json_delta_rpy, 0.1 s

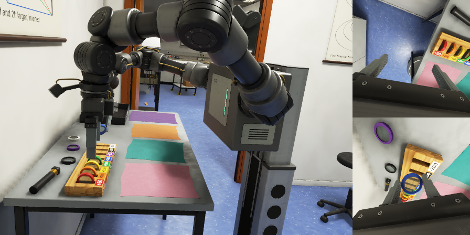R 579 -137 114, 13 44 -89, -89 -35 -30, 51. L 560 326 212, 0 0 -100, 0 -100 0, 110. Base. Camera 499 1008 464, -19 -95 -25, -98 18 9

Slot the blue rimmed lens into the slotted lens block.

{"right": {"position": {"x": -0.5, "y": 11.1, "z": 0.2}, "rotation": {"roll": 2.2, "pitch": 2.1, "yaw": -2.2}, "grip": 0.42}}
